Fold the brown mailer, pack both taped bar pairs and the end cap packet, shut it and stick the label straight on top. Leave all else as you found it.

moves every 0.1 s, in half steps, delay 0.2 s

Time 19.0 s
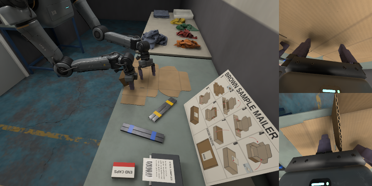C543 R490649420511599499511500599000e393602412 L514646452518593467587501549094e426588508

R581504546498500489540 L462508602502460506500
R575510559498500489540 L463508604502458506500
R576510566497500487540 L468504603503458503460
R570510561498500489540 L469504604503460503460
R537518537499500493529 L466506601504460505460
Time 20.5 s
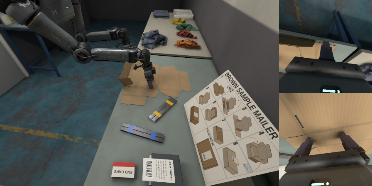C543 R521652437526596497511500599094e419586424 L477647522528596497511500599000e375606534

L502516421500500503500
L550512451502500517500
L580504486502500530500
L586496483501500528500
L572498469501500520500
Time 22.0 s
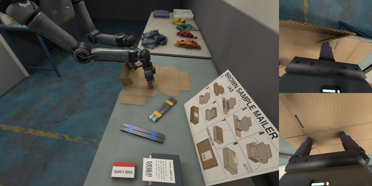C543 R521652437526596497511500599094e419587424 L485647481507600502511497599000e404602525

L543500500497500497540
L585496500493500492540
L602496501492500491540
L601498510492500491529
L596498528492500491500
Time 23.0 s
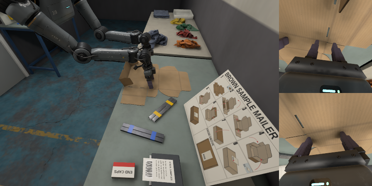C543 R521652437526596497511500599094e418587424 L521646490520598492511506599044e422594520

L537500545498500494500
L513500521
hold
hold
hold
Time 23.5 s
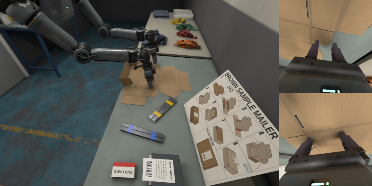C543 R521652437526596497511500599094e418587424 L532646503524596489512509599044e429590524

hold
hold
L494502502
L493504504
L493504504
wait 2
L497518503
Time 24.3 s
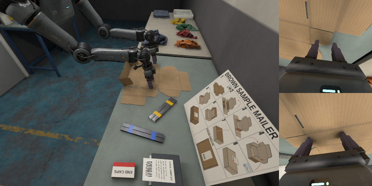C543 R521652437526596497511500599094e419587424 L531646503525596489512509599044e428590524

L498532504
L498530504
L496522501
L494512487
L492504475
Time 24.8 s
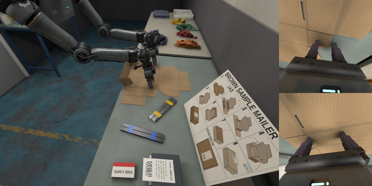C543 R521652437526596497511500599094e418587424 L532651503524596489512509599044e429590524

L493494477
L492482485497500500500
L493472483
L493466480
L492462473
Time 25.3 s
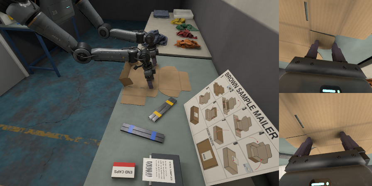C543 R521652437526596497511500599094e418587424 L532649501525596490511508599045e429590524

L491460465
L490462455
L488468447
L487482440
L487500434
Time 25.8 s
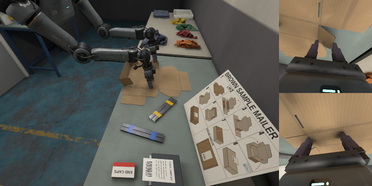C543 R521652437526596497511500599094e418587424 L531638496525596490511508599045e429590521

L486522432
L486546435
L488570447490500501500
L490588461486500502500
L492596488486500502500
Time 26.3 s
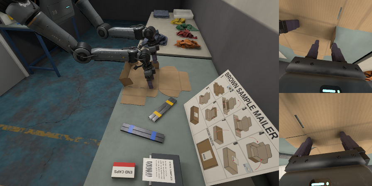C543 R521652437526596497511500599094e418586424 L529633479525596490511507599042e430587516

L495558483486502499500
L491540489492502499500
R486530496501500502460 L487530501
R489500488503500500460
R492470473506500500460 L487522503
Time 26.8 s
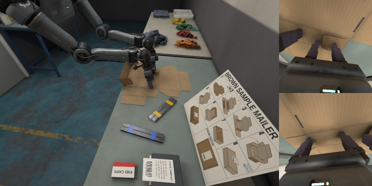C543 R521652437526596497511500599094e419587424 L528649472524595481511517598043e429587512

R496458447507500499500
R498472428506500500460
R496494416506500500467
R496506416506500500500
R494524423506500500500
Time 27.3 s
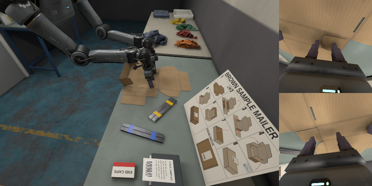C543 R521645429527596501511496599070e416589420 L528649472525595480511517598043e429587512

R494538439504500499500
R494536466
R496524493
R498512515
R500504527
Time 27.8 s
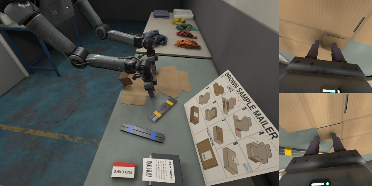C543 R521651408527596506511491599044e416590415 L528649472525595481512517598043e429587512

R498494523
R497482521
R496472522 L489522502
R497468524
R497464530
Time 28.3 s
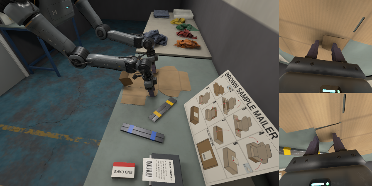C543 R521650410527596504512493599046e416589415 L528649472525595481511517598044e429587512

R499460538
R500464548
R501470555
R501484562
R501500568
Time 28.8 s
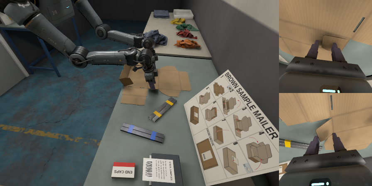C543 R522638416527596504512493599046e417589417 L528649472525595481511516598044e429587512

R502522570
R501546565506498500500
R500570558510498499500
R499588541514500498500
R493596514516500500500
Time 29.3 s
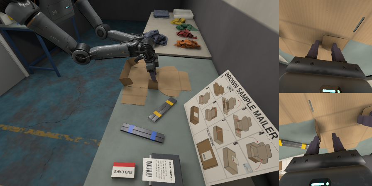C543 R524632430527596503512493599044e419586422 L528649472525595481511516598043e429587512

R496560517513498497500
R498528515507500496500
R490508506502500499500
R459486501494498502500
R426474509488498508540
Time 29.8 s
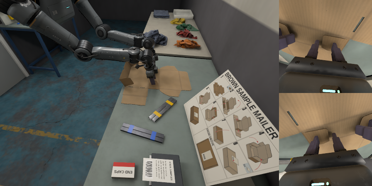C543 R525648440527595513512483598044e420585427 L528649472525595481511517598043e429587512

R410488528487500509540
R415508545487500509540
R424530556486500512540
R437540555488500511540
R458538531492500507537
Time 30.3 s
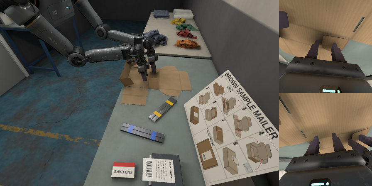C543 R510645444523597506511492599044e407594425 L528649472525595481511517598043e429587512

R477532507 L487516501
R489528496 L492488507503500503500
R485534495 L496456517507500502500
R485536495 L505438539510498499500
L512450553511498498500
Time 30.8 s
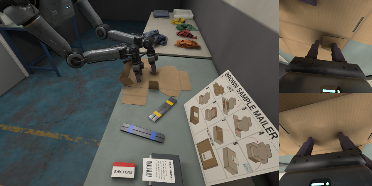C543 R500652453518598498512500599084e405595425 L528648473524595482512516598044e429587512

L540484542512500495500
L573514526511500491500
L575538519509500489500
L557554519508500491500
L534548515506500492500
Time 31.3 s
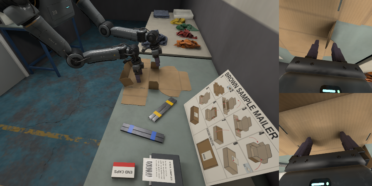C543 R499652454518598498511500599093e404595425 L538640483529595492511505599044e436582517

L514522507
hold
hold
L493504501500500500460
L493504501500500500460
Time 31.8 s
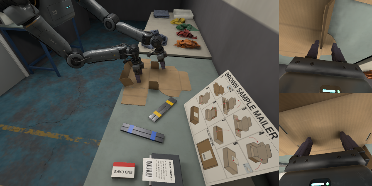C543 R499652454518598498511500599093e404595425 L548648486534594496511500599044e446572515

L494504500500500500460
hold
hold
L493504498498500501469
hold
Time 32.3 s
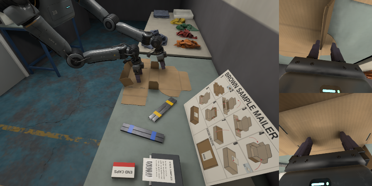C543 R499652454518598498511500599093e405595425 L548648486534594496511500599031e446572516

hold
hold
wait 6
L493504498
hold
hold
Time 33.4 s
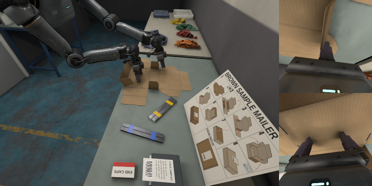C543 R499652454518598498511500599093e404595425 L548648486534594496511501599000e446572516

hold
R483538493 L486504493501500502500
R483540493 L481506487501500504500
R482542492 L476506491500500506500
R482544492 L473500500501500504500
L467488505
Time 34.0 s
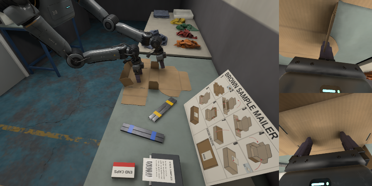C543 R499652454518598498511500599093e404596425 L546648484533594496511500599000e445573515

L466474503500500500500
L464466505499498490500
L461464505497498479500
L458466507496500471500
L457468508498500467500
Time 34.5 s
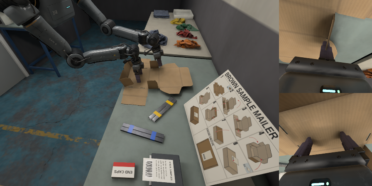C543 R499652454518598498511500599093e404596425 L540642485535594496511500599000e436584519

L450474507498500467500
L444480503498500473500
L444492503499500493500
L444502503501500513500
L446512505501500523500
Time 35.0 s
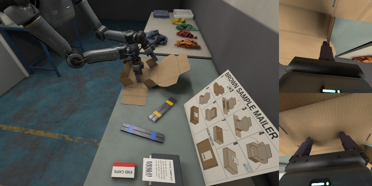C543 R499652454518598498511500599093e404596425 L532633486559580494511500599000e417598533

L449518505504500526500
L450524507504500526500
R482540492 L453528507501500523500
R489514496 L466526503500500516500
R494482500500500500477
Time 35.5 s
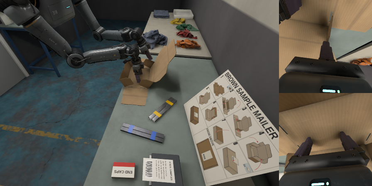C543 R499652454518598498511500599093e404596425 L520631487550587495511500599000e413599532

R495442497499500496500 L491518502
R498406491501500489500
R493402480501500489500 L501514502501500502500
R484412469499500490500 L500514500
R474436446498500489500
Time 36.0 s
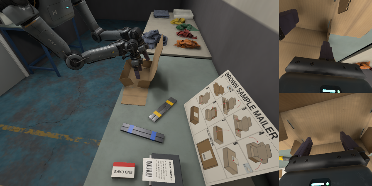C543 R499640453522598498511500599094e404596420 L515632488544590495511501599000e412600531

R467464423498500489500
R461486409498500489500
R462506411498500489500
R471542430498500489500
R483574456498500489500
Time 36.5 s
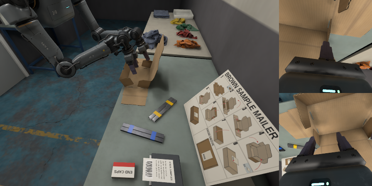C543 R493625439532595497511499599070e395600405 L516632488544590495511500599000e412600531

R493592480498500489500e440516531
R502592493498500489474
R518570503
R534544505
R546526505
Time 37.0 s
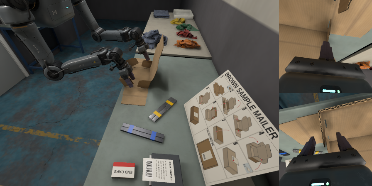C543 R488643425543590496511500599070e378605408 L515632488544590495511500599000e412600531

R542524503 L501514502
R522520504
hold
hold
hold
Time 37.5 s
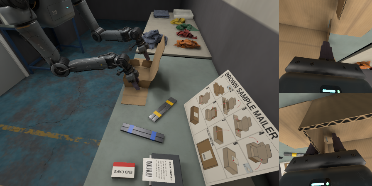C543 R498651426543590495511500599044e386604414 L516632487544590495511500599000e412600531

hold
hold
L487522503
L479526503
L481524503
hold
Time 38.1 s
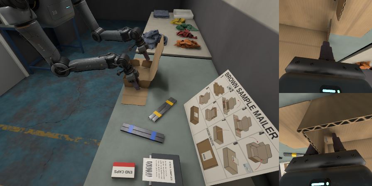C543 R498651426543590495511500599044e386604414 L516632487544590495511500599000e411600531

hold
L501514502
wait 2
R494506500500500497460
R494506500500500497460
R494506500500500500460
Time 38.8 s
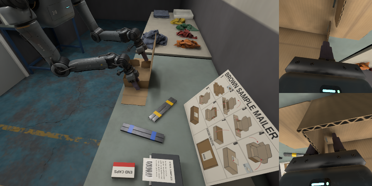C543 R498651426543590495511500599044e386604414 L513633488544590495511500599000e410601532

hold
R496506501
R496506501500500497467
hold
hold
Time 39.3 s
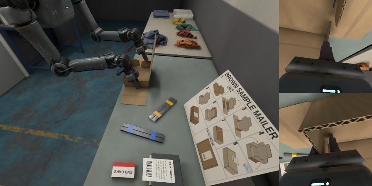C543 R498651426543590495511500599019e386604414 L513633488544590495511500599000e410601532

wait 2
R494510502
R491516502
R487522503 L497508521500500506540
R484528503 L489496555498500513540
R484530503 L482500580499500517540
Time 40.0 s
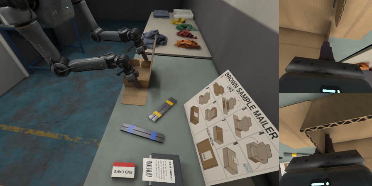C543 R498650426544590496511499599007e385604415 L513633488544590495511500599000e410601532

L477516586497502518540
L476534585497502518540
L475544583499500520540
L475544581499500520540
L476544576497500518537
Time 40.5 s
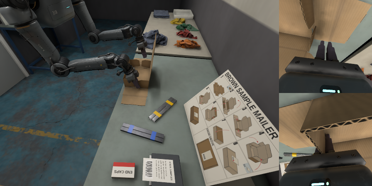C543 R498650426544590496511499599007e385604415 L509636507530595492512504599019e405602527

L480534560499500514500
L488518532
L492506512
hold
hold
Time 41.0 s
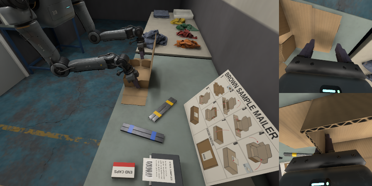C543 R498650426544590496511499599007e385604415 L505645524517598491511507599070e405602526

L494502502
hold
hold
hold
L494502505
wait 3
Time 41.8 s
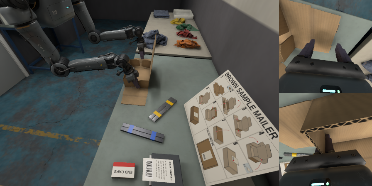C543 R498650426544590496511499599007e385604415 L505645524517598491511507599070e405602527

L492520499
L489536499
L489536499
L492524497500498500500
L491514484
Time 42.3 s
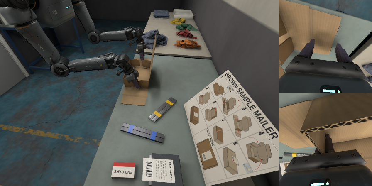C543 R498650426544590496511499599007e385604415 L505649524517598491511507599070e404602527

L490504474
L490494477
L491484489
R483530502498500501500 L492476488
L492472485
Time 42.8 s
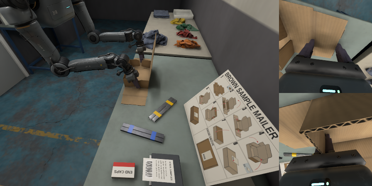C543 R498650426544590496511499599007e385604415 L504651521517598492510506599072e404602527

L490468479
L489466475
L489466470
L489468467
L490472461
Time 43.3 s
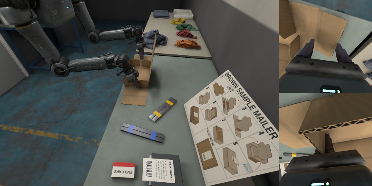C543 R498650426544590496511499599007e385604415 L504642519517598493510506599072e404602527

L489478457
L489484454
L488492452
L489500454
L490504464
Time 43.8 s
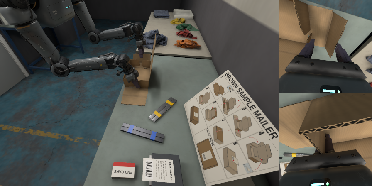C543 R498650426544590496511499599007e385604415 L503634510517598493510506599071e406602525

L494490508493500498500
L499474559488500495500
L501482589485500495500
L502500597488500495500
L502508597492500497500
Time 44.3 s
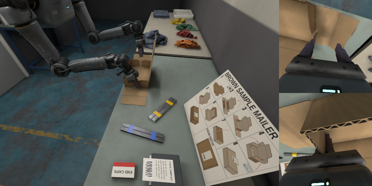C543 R498650426544590496511500599007e385604415 L503631506518598490510509599070e405602523

L503510598495498497500
L503512598
L502516594
L499534559
L496554522
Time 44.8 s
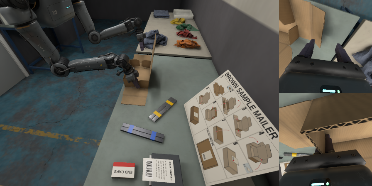C543 R498650426544590496511499599007e385604415 L505631535523595480510518598070e408600519

R484530503 L492568499
L489564488
L488530465
L490490443
L488466431
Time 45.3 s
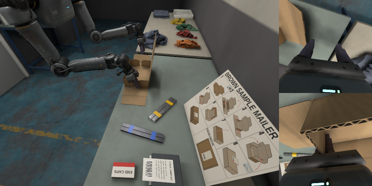C543 R498650426544590496511499599007e385604415 L506645541522596481510518598070e408600521

L485458425
L486456427
L488460431
L488466431
L488472431
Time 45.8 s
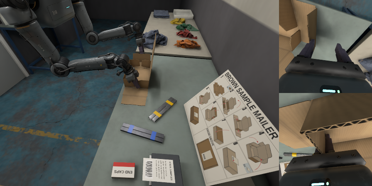C543 R498651426544590496511499599007e385604415 L504637525523596481510517598070e403601518

L486480430
L486492427
L488506431
L487516437
L487522440500500497500
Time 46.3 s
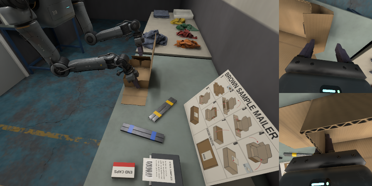C543 R498651426544590496511499599007e385604415 L502629505523596481510517598070e402602518

L487524442502500493500
L489518467
hold
L494504502
L494502502500500500474
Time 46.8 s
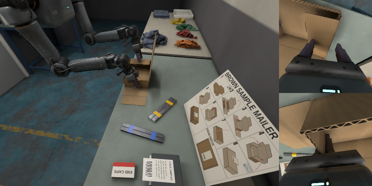C543 R498651426544590496511499599007e385604415 L500633487526595482510516598070e400602519

hold
hold
hold
hold
L494504502
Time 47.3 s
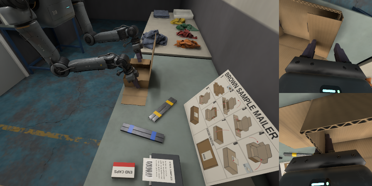C543 R498651426544590496511499599007e385604415 L500633487526595482510516598054e400602519

L494506502502500499500
L494516502508500491500
L494528502515498481500
L494532502516498478500
L493532504514498480500
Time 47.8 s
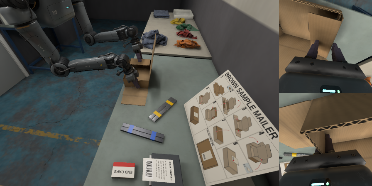C543 R498651426544590496511499599007e385604415 L500634487529594484510514599044e399603522

L491534505511500482500
L491534508507500486500
L492532509502500490497
L492528512501500492500e491500526
L495526515e490500519
